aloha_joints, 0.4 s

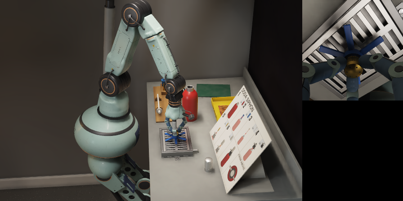R joints 31 9 139 9 26 122, 253 -159 78, -1 0 -100, -94 -34 1, 20, tips 0 -17 146, 17 8 146, -15 9 146. Torso joints 278. Base. Camera 168 -1586 1124, -1 85 -52, 100 -1 -5
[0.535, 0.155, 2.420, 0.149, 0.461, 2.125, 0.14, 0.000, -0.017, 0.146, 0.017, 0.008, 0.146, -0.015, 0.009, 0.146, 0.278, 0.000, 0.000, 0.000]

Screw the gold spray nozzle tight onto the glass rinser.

[0.543, 0.150, 2.421, 0.162, 0.460, 2.541, 0.13, 0.000, 0.009, 0.129, -0.018, -0.007, 0.120, 0.018, -0.011, 0.119, 0.278, 0.000, 0.000, 0.000]
